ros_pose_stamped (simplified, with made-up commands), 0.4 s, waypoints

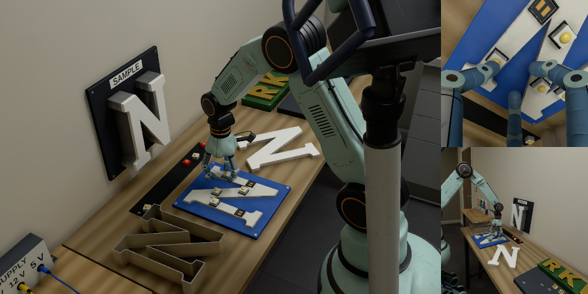R 400 -170 906, 0 -1 -100, -8 100 -1, 42, tips 0 -29 148, 25 14 146, -25 15 147. Base. Camera -49 793 1798, 34 -73 -60, -92 -39 -5
pose: {position: {x: 0.4005, y: -0.1698, z: 0.9057}, orientation: {x: -0.042, y: 0.999, z: -0.003, w: 0.002}}
gripper: {position: 0.0422}
thumb: {thumb_x: 0.0000, thumb_y: -0.0295, thumb_z: 0.1480}
index: {index_x: 0.0249, index_y: 0.0143, index_z: 0.1464}
middle: {middle_x: -0.0251, middle_y: 0.0148, middle_z: 0.1468}
base: {forward: 0.0000, left: 0.0000, turn_left: 0.000}

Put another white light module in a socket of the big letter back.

pose: {position: {x: 0.4052, y: -0.1728, z: 0.9092}, orientation: {x: -0.042, y: 0.999, z: 0.001, w: 0.002}}
thumb: {thumb_x: 0.0000, thumb_y: -0.0295, thumb_z: 0.1469}
index: {index_x: 0.0251, index_y: 0.0143, index_z: 0.1463}
middle: {middle_x: -0.0250, middle_y: 0.0148, middle_z: 0.1469}
base: {forward: -0.0001, left: 0.0000, turn_left: 0.000}
